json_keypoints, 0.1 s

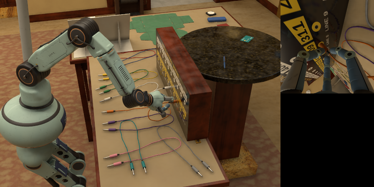R 593 -153 108, 73 45 -52, -69 49 -54, 18, tips 0 -16 146, 15 9 147, -16 8 147. Base. Camera 279 -1404 1085, 11 80 -58, 98 -17 -4
{"arm": {"points": [505.6, -206.8, 170.0, 606.0, -162.3, 117.9, 579.6, -143.5, 97.3], "thumb": [0.0, -16.1, 146.3], "index": [15.3, 9.0, 147.1], "middle": [-15.7, 8.4, 146.9]}, "base": [0.0, 0.0, 0.000]}

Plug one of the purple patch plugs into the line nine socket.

{"arm": {"points": [491.8, -220.4, 182.7, 588.0, -170.7, 128.0, 562.2, -154.9, 108.7], "thumb": [0.0, -16.0, 146.3], "index": [14.6, 8.0, 146.9], "middle": [-13.7, 7.7, 146.7]}, "base": [0.1, 0.0, 0.000]}
